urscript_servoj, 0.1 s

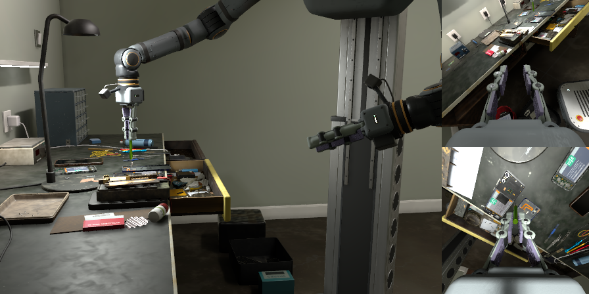R joints -11 59 71 63 -70 169, 348 -586 888, 0 0 -100, -11 -99 0, 9. L joints -3 12 84 82 -78 65, 435 84 939, 16 -91 -37, -95 -4 -31, 32. Torso joints 875. Camera 1249 440 1081, -79 -59 -17, -60 80 0
servoj([-0.1923, 1.0268, 1.2445, 1.1031, -1.2208, 2.9523]) # right
rq_move(233) # right
servoj([-0.0576, 0.2148, 1.4628, 1.4291, -1.3687, 1.1280]) # left
rq_move(177) # left
set_torso([0.875])

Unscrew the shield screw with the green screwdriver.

servoj([-0.1922, 1.0265, 1.2487, 1.1016, -1.2225, 2.9553]) # right
rq_move(255) # right
servoj([-0.0573, 0.2160, 1.4594, 1.4310, -1.3685, 1.1247]) # left
